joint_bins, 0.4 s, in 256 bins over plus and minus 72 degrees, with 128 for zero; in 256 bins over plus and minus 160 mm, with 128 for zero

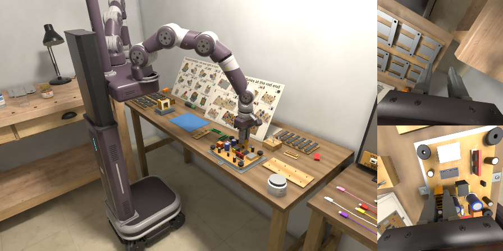R joints 56 59 29 59 0 33 -145, 324 -577 62, -1 0 -100, -100 1 1, 15. L joints 52 40 8 128 -1 4 -34, 241 420 158, -1 -1 -100, -30 95 0, 34. Torso joints 803. Base. Camera -451 -1230 678, 51 72 -47, 80 -60 -5

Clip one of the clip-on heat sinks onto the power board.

128 132 127 125 128 128 128 1 128 128 128 128 127 128 130 93 128 128 128 128
